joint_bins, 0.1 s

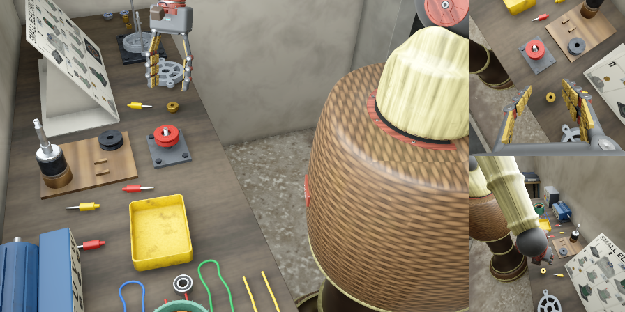R joints 45 43 25 78 24 48 38, 515 -358 114, 8 35 -93, 98 -20 1, 71. Torso joints 352. Camera 309 561 699, 4 -74 -67, -100 -4 -1

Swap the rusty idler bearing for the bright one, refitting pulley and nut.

119 118 132 139 118 112 136 140 128
